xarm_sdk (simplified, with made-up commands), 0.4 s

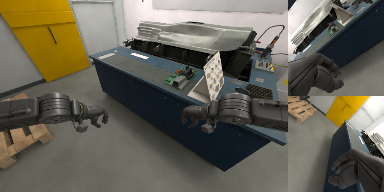R 421 -184 937, 0 0 -100, 87 50 0, 13, tips 13 27 105, 20 52 106, 5 52 105, -8 34 56, -18 33 50. L 422 184 936, 0 0 -100, -87 50 0, 13, tips 13 -27 104, 20 -52 105, 5 -52 105, -8 -34 56, -18 -33 50. Base. Head 0 40. Camera 139 2 1331, 76 0 -65, 0 -100 0
right.set_servo_cartesian([420.9, -184.3, 937.1, 179.9, 0.0, 119.9])
right.set_gripper_position(132)
right.move_thumb(12.7, 26.8, 104.5)
right.move_index(19.7, 52.1, 105.6)
right.move_middle(5.1, 51.8, 105.2)
right.move_ring(-8.2, 33.8, 55.9)
right.move_little(-18.2, 33.0, 50.2)
left.set_servo_cartesian([422.0, 184.3, 935.8, 179.9, 0.0, -120.0])
left.set_gripper_position(132)
left.move_thumb(12.6, -26.7, 104.4)
left.move_index(19.6, -51.6, 105.2)
left.move_middle(5.0, -52.2, 104.9)
left.move_ring(-8.3, -33.8, 55.8)
left.move_little(-18.2, -32.7, 50.3)
base.move(0.0, 0.0, 0.0)
head.move(0.0, 40.1)

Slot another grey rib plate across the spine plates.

right.set_servo_cartesian([420.5, -184.8, 937.2, 179.8, 0.0, 119.9])
right.set_gripper_position(135)
right.move_thumb(12.9, 26.7, 104.6)
right.move_index(19.6, 52.1, 105.6)
right.move_middle(5.1, 52.0, 105.2)
right.move_ring(-8.2, 33.8, 56.0)
right.move_little(-18.1, 33.0, 50.3)
left.set_servo_cartesian([421.5, 183.8, 936.1, 180.0, 0.1, -120.0])
left.set_gripper_position(139)
left.move_thumb(12.6, -26.4, 103.7)
left.move_index(19.6, -51.8, 105.3)
left.move_middle(5.0, -51.5, 104.5)
left.move_ring(-8.3, -33.8, 56.2)
left.move_little(-18.0, -32.7, 50.5)
base.move(24.1, 16.0, -1.2)
head.move(0.1, 40.1)
